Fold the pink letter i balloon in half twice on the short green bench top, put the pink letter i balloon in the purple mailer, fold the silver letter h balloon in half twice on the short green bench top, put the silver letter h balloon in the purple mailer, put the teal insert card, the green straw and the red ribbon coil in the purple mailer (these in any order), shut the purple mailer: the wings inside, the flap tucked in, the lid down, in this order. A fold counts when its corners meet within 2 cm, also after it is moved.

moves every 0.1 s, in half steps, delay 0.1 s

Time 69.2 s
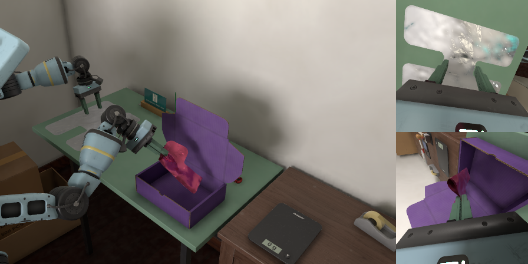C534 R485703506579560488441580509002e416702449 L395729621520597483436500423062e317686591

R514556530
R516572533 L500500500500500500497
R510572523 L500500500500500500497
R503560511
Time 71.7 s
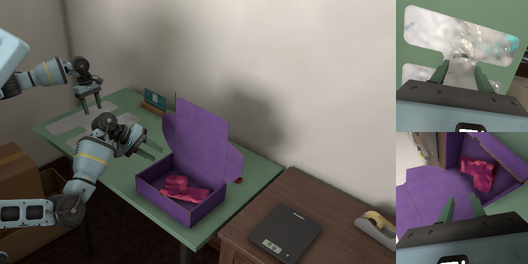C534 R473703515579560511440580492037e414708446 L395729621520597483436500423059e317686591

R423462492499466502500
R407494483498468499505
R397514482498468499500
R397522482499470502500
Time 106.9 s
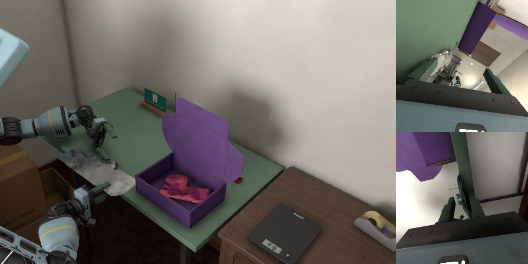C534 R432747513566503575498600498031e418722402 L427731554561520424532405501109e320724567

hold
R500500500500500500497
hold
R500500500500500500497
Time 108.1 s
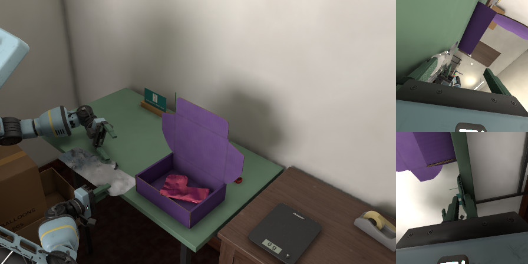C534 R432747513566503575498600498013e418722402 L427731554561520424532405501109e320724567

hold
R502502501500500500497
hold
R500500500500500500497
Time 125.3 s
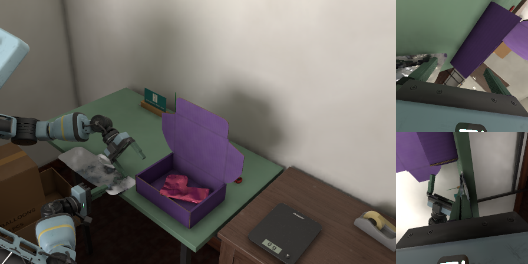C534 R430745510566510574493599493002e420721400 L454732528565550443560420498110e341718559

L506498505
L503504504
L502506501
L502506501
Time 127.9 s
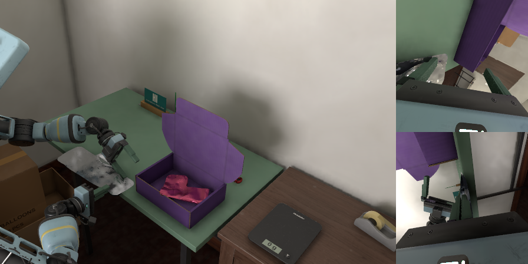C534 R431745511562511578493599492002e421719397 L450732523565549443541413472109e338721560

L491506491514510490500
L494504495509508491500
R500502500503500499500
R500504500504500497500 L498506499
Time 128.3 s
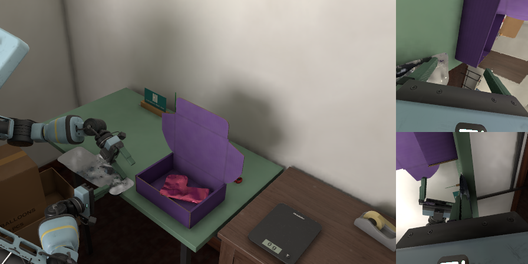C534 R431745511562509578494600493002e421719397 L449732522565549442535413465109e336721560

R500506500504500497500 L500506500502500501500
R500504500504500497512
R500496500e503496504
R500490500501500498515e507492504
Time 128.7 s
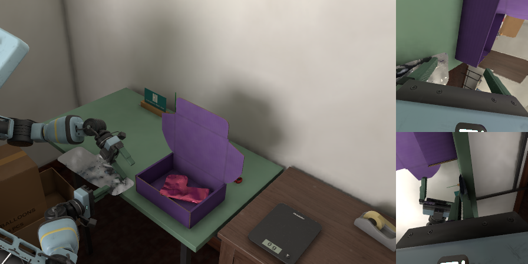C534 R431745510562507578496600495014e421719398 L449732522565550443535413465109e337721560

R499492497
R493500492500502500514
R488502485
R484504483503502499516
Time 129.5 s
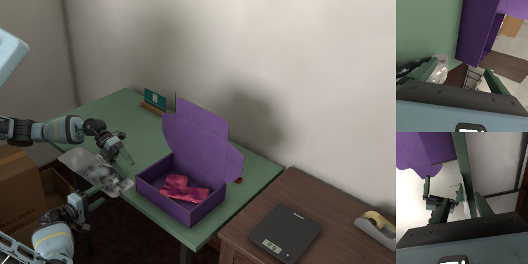C534 R427748506563504577498600497057e418722395 L449732522565550443535413465109e337721560

R504508505
R508502511
R515498519
R521498525
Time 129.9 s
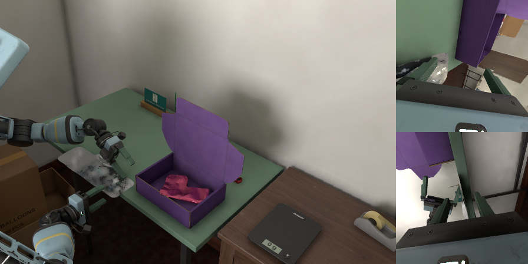C534 R429748508563504577498600497057e418722397 L449732522565550443535413465109e337721560

R521498525
R519498524e507494522
R515496519e506494519
R510496512e503496511
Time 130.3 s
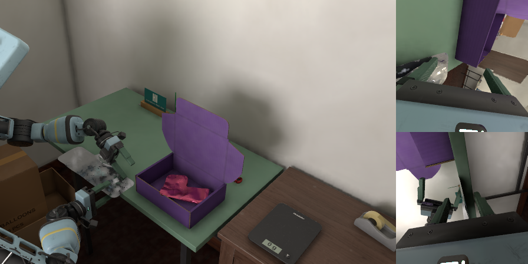C534 R433748513563504577498600497057e419721401 L449732522565550443535413465109e337721560

Re502498505
hold
hold
R502500501500500500497
hold
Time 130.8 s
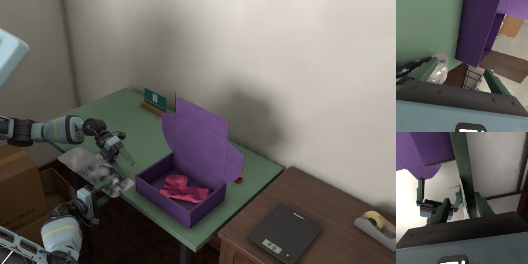C534 R434747513563504577498600497054e420721401 L449732522565550443535413465109e337721560

R500502500500500500497
R500502500
R500500500500500500497
hold
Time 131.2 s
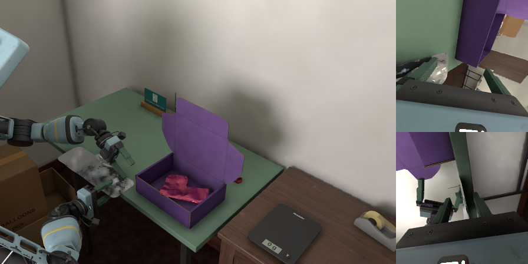C534 R433747513563504577498600497048e420721401 L449732522565550443535413465109e337721560

R500500500500500500497
hold
R500502500500500500497
hold
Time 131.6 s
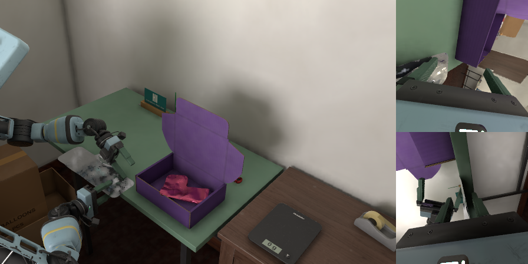C534 R433747513563504577498600497042e420721401 L449733522565550443535413465109e337721560

R502500501500500500497
hold
R500500500500500500497
hold
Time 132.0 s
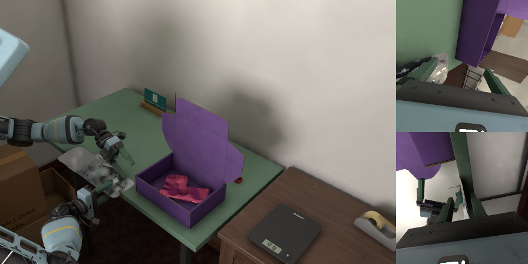C534 R434747513563504577498600497036e420721401 L449732522565550443535413465109e337721560

R500500500500500500497
hold
R502500501500500500497
hold
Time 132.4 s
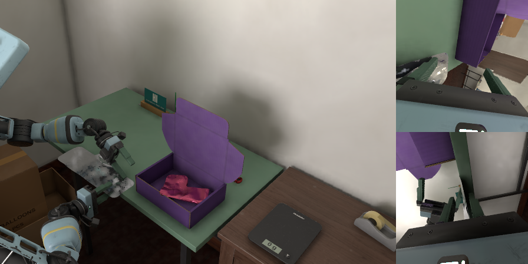C534 R434747513563504577498600497030e420721401 L449732522565550443535413465109e337721560

R500500500500500500497
hold
R500502500500500500497
hold
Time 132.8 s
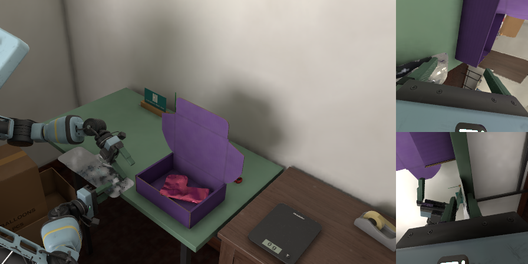C534 R434747513563503577498600497024e420721401 L449732522565550443535413465109e337721560

R500500500500500500497
hold
R502500501500500500497
hold
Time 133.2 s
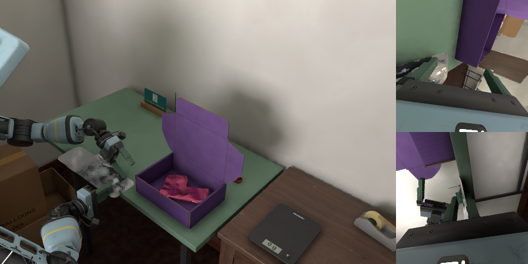C534 R434747513563503577498600497018e420721401 L449732522565550443535413465109e337721560

R500500500500500500497
R500500500
R500502500500500500497
hold
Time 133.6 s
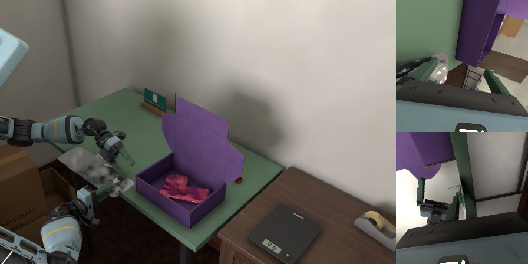C534 R434747513563503577498600497012e420721401 L449732522565550443535413465109e337721560

R500500500500500500497
hold
R502500501500500500497
hold
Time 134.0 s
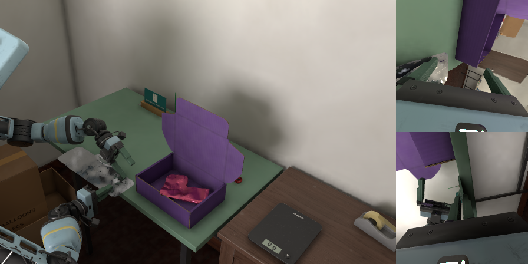C534 R434747513563503577498600497002e419721401 L449732522565550443535413465109e337721560

hold
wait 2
L498494499497500501500
L497484501495502502500
L494466508489502499500
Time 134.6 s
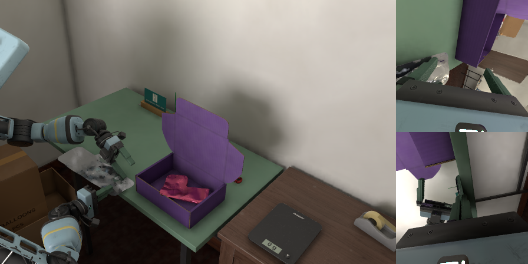C534 R434747513563503577498600497002e420721401 L448731522565549441535413466110e337721560

L485460519485502499500
L470472541480502499500
L455488560478504500500
L448496570476504499500
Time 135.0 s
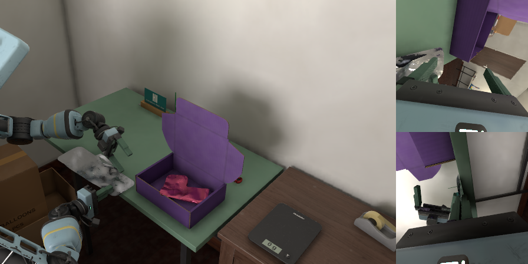C534 R434747513563503577498600497002e420721401 L442725530564540434534409478110e331721564

L447496572476504499500
L448498570478504500500
L451498569479504498500
L457506561480504499500
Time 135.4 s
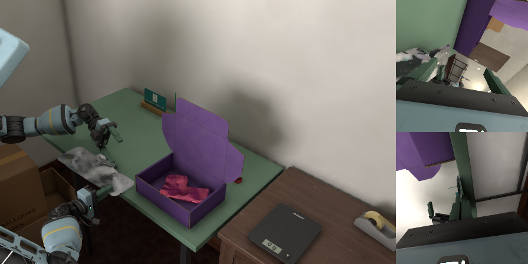C534 R434747513563503577498600497002e420721401 L431724546562527426533406494110e322723568

L463514549482502500500
L479522527
L494530508
L501528498500502500500
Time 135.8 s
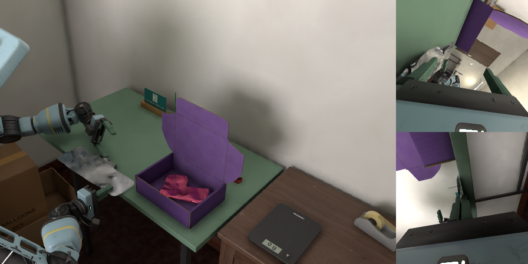C534 R434747513563503577498600497002e420721401 L426728553562520424533405501110e319724568

R500498500498502499500 L501520498
R497484501490502488500
R497466501482500477500
R496460503478500473500
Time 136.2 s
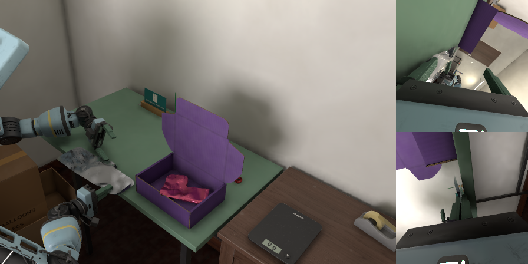C534 R433744514564503577507599490002e421719401 L426731553561520423532405501109e319724568

R494460503478502473500e519474515
R490462506478502473500
R489462508476502472500
R489464508478502473500
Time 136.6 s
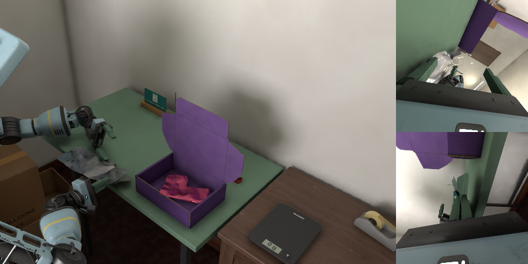C534 R432736515565503576524594475002e425714405 L426731553561520423532405501109e319724568

R488462510478502473500
R485464512478502473500
R485464512478502473500e514474530
R482466513478502473500
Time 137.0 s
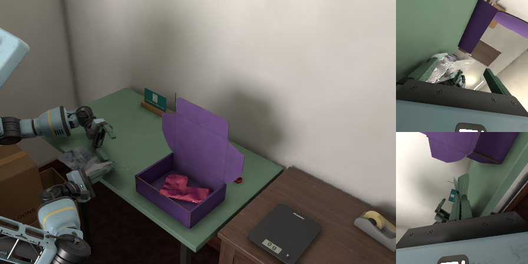C534 R428727517567503574544579458002e427710410 L426731552561520423532405501109e320724568

R481468515477502470500
R478470516476500472500
R478470516478502473500
R477472518478502473500
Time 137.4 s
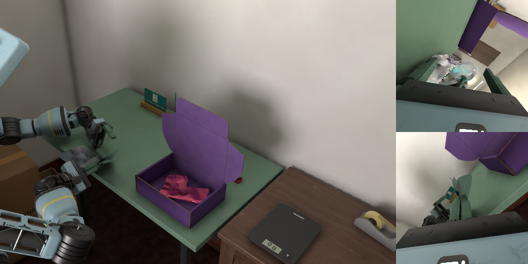C534 R423720521568502574558559445002e429705418 L426730552561519423532405501109e320724568

R476476519478502473500e502476544
R475476521478502473500e501474546
R474478520478502473500e497476546
R474480520478502473500
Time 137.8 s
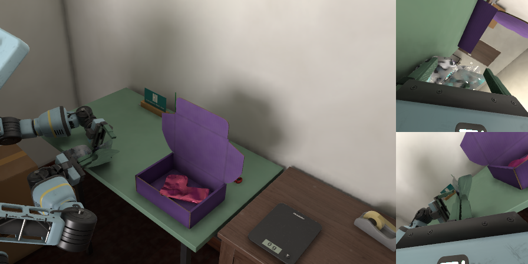C534 R419716525569501573567539436002e428700428 L426731553561520423532405501109e319725568

R475484523476500472500
R474486525476500472500
R475488523478500473500
R473490522478500473500
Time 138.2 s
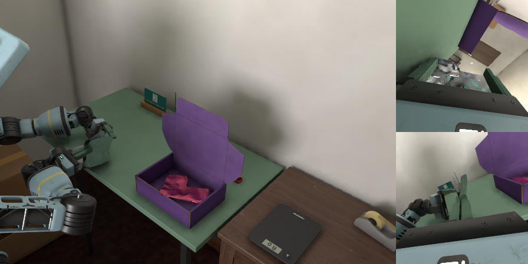C534 R413713530569500573572512432002e427695437 L426731553561520423532405501109e319724568

R472492524477500475500
R472494524477502475500
R471498525478500473500
R471500525476500472500e480476543
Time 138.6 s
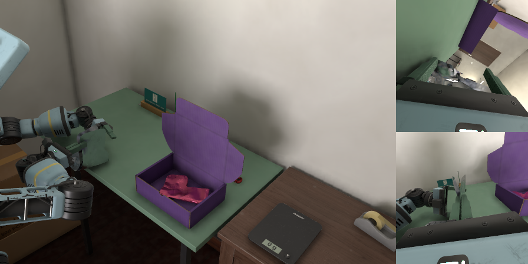C534 R407711535569500572571486431002e423692446 L426731553561520423532405501109e319724568

R472502524476500472500e478476543
R472506524478500473500e474484541
R474510525477500475500e473486538
R474512525477500475500
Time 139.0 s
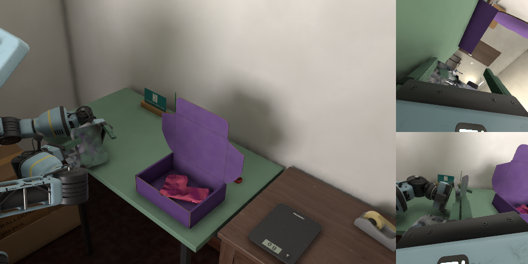C534 R400712541569498573566460437002e418687455 L426731553561520423532405501109e319724568

R475514523478500473500
R475516523476500472500e472504528
R475518523475500474500e474518520
R475524523477500475500e474528516
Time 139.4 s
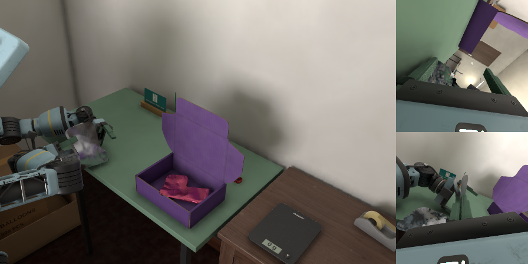C534 R394716547568497573553434448002e412688461 L426731553561520423532405501109e319724568

R475526521477500475500e473530513
R476530519477500475500e472530510
R476532519478500473500e472530510
R479536518476500472500e473532508
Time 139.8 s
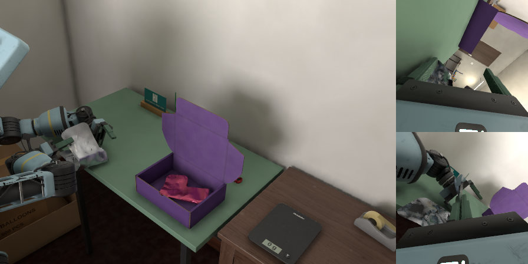C534 R389722551568497573538416461002e405695464 L426731553561520423532405501109e319724568

R483536516477500475500e475530505
R491522509487500486500e486518502
hold
hold
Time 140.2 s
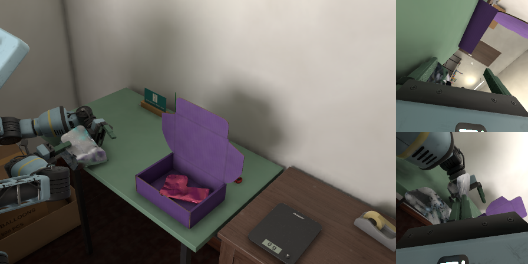C534 R387727553568497574528409470002e402699465 L426731553561520423532405501109e319725568

R500500500500500500500
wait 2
L501496503
L501492507503498499500
L484488526506498497500
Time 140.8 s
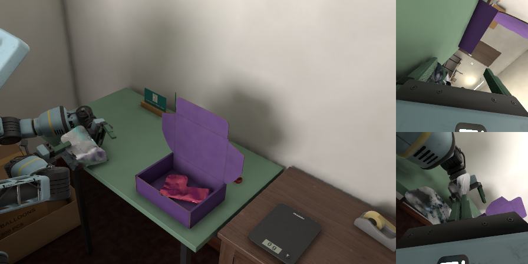C534 R387727553568497574528409470002e402699465 L426730554562521424532405500110e319724568

L464490542508498493500
L454492553511496492500e460498515
L449496555511496492500
L439496543510498494500
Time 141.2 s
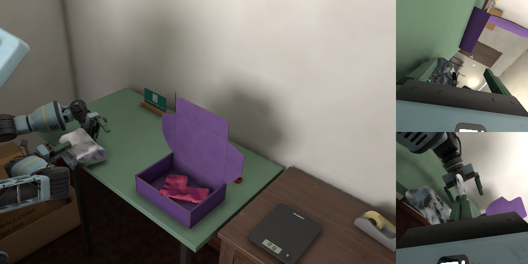C534 R387727553568497574528409470002e402699465 L415729565565523427527404493110e311723572

L432496527510498494500
L428494512511496492500
L426496504511496492500
L424496499508498493500
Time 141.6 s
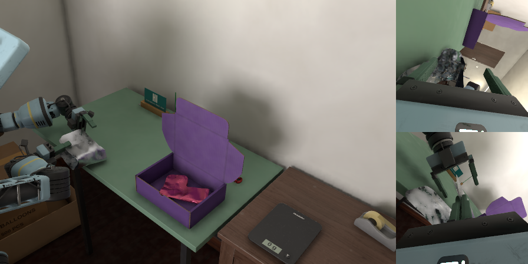C534 R387727553568497574528409470002e402699465 L401728568568525431523403487110e293724574

L428496499508498493500
L446508499507498495500
L467518499505500496500
L485520499
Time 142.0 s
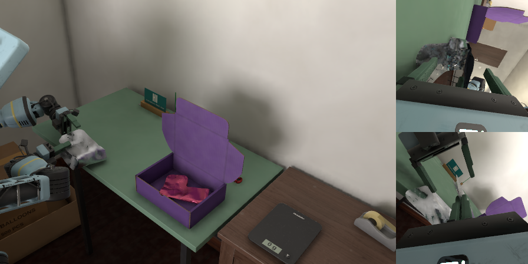C534 R387727553568497574528409470002e402699465 L389730568570526433518403482110e280723572

L496516500500500500500
Re502522488
Re500544475
R500500500e495552470 L500502500
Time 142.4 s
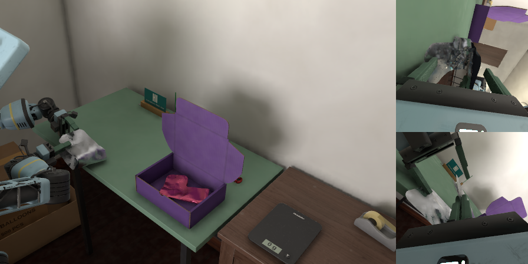C534 R387727553568497573528409470002e402704462 L388731568570525434518403482110e279724572

Re492550471
R498500499e491550470
Re487546473
R501504503499498497500 L503502499
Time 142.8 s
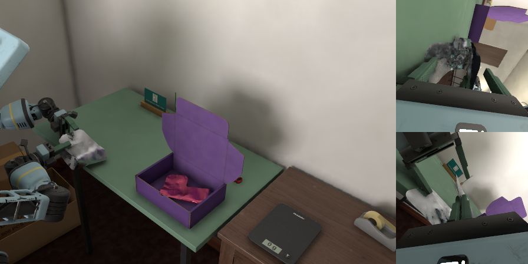C534 R387727553568497573528409471002e399714456 L388731568570525433518403483109e279724572

R503512506495498493500e493510496 L507502499500498500500
R505518512491500486500 L512502499500496500500
R504526513488500485500 L516502499500494500500
R505532516485500481500 L519502499500492500500
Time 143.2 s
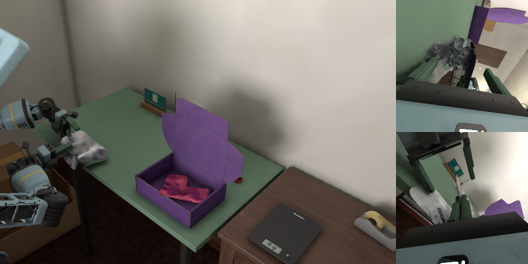C534 R388732556567496574519404478002e398715456 L391731568572525436519403483109e280724571

R507534517485500481500 L521502499500492500500
R505532516485500481500 L521502499500492500500
R506530514485502481500 L521502499500492500500e508510493
R505524512489500487500 L514502498500494500500e508508493
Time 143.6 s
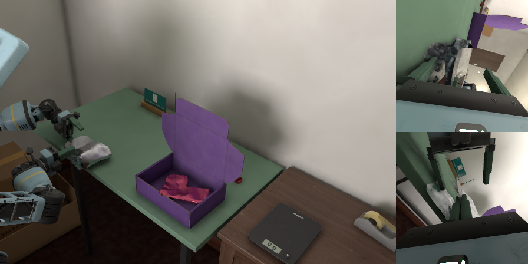C534 R389738559567494574505401488002e394715459 L395731568576525440520403484109e282725571

R503516508493500492500 L511502501e505504496
R503514504493500496500 L506502501500498500500e503502499
R501516503492500503500 Le500502500
R500518500491500509500
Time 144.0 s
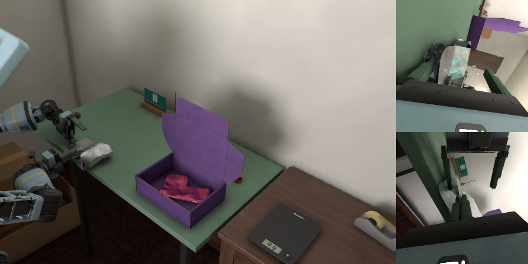C534 R389742560567498575504400494002e393715459 L396731568577525441520403485109e282726570

R500522500490500511500
R500522500491500509500
R502516501493500505500
R502510501
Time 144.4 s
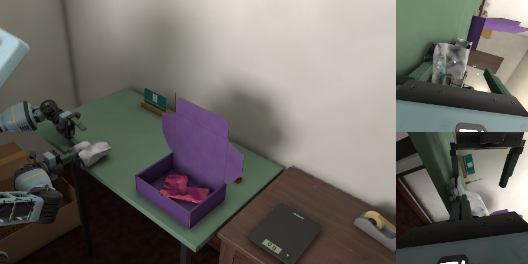C534 R389745560566506575509400500002e393716459 L396731568577525441520403484110e282726570

hold
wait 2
R502502501
R502498501 L502504501
R502498501499500502500 L504504502
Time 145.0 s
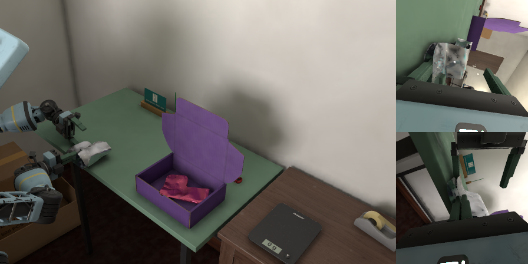C534 R389745560566506575509400500002e393716459 L396731568577525441520403485109e283726570

L504504505
R500504500
R500510500 L502502501
L499498502
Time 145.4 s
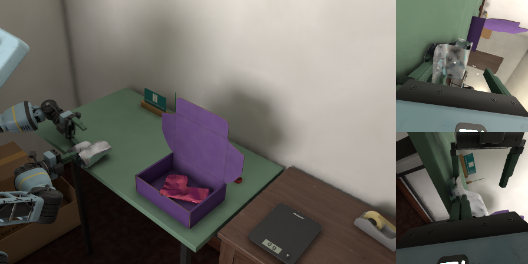C534 R389745560566506574509400500002e393716459 L397731568577525441520403485109e283726570

L495492506
L476492524500502500500
L458492537498504499500
L457480543498506499500
